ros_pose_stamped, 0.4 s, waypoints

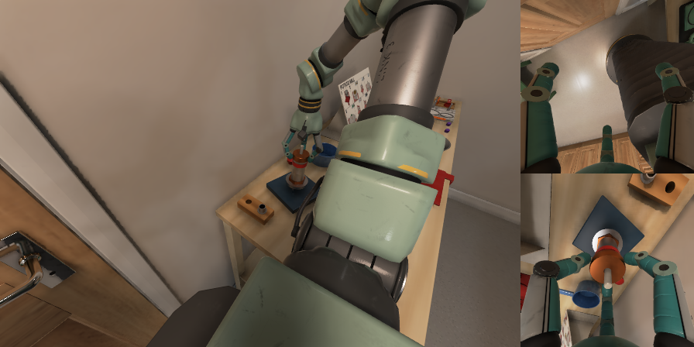R 228 -593 179, 0 0 -100, 96 -28 0, 55, tips 0 -36 147, 31 18 147, -30 17 146. L 282 136 222, 0 0 -100, 0 -100 0, 142, tips 0 82 147, 71 -41 147, -71 -41 147. Base. Head -59 41. Camera 67 -74 552, 39 -64 -66, -85 -52 0
right_pose: {position: {x: 0.2280, y: -0.5932, z: 0.1787}, orientation: {x: -0.799, y: -0.601, z: 0.001, w: 0.001}}
right_gripper: {position: 0.0549}
right_thumb: {thumb_x: 0.0000, thumb_y: -0.0356, thumb_z: 0.1466}
right_index: {index_x: 0.0311, index_y: 0.0180, index_z: 0.1468}
right_middle: {middle_x: -0.0302, middle_y: 0.0173, middle_z: 0.1463}
left_pose: {position: {x: 0.2824, y: 0.1363, z: 0.2216}, orientation: {x: -1.000, y: 0.000, z: 0.001, w: 0.001}}
left_gripper: {position: 0.1421}
left_thumb: {thumb_x: 0.0000, thumb_y: 0.0820, thumb_z: 0.1466}
left_index: {index_x: 0.0711, index_y: -0.0411, index_z: 0.1465}
left_middle: {middle_x: -0.0711, middle_y: -0.0410, middle_z: 0.1465}
base: {forward: 0.0000, left: 0.0000, turn_left: 0.000}
head: {pan: -1.022, tilt: 0.715}

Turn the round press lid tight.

right_pose: {position: {x: 0.2276, y: -0.5933, z: 0.1785}, orientation: {x: -0.482, y: -0.876, z: 0.002, w: 0.002}}
right_gripper: {position: 0.0590}
right_thumb: {thumb_x: 0.0000, thumb_y: -0.0375, thumb_z: 0.1467}
right_index: {index_x: 0.0330, index_y: 0.0186, index_z: 0.1468}
right_middle: {middle_x: -0.0322, middle_y: 0.0189, middle_z: 0.1463}
left_pose: {position: {x: 0.2823, y: 0.1362, z: 0.2216}, orientation: {x: -1.000, y: 0.000, z: 0.001, w: 0.001}}
base: {forward: -0.0001, left: 0.0001, turn_left: 0.000}
